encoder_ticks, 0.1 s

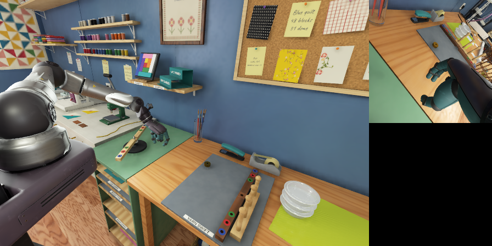R joints -41 83 -64 94 47 41 65, 539 -122 867, 0 1 -100, -2 -100 -1, 40, tips 15 19 124, 24 74 126, 6 74 125, -10 40 66, -22 39 60. Torso joints 768. Base. Camera -187 -437 1328, 89 22 -40, 25 -97 2
1578,2988,1317,3118,2581,2516,2784,40,15,19,124,24,74,126,6,74,125,-10,40,66,-22,39,60,768,0,0,2048

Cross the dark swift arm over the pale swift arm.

1691,2977,1328,3121,2593,2470,2723,40,15,19,124,24,74,125,6,74,125,-10,41,65,-22,39,60,768,0,0,2048
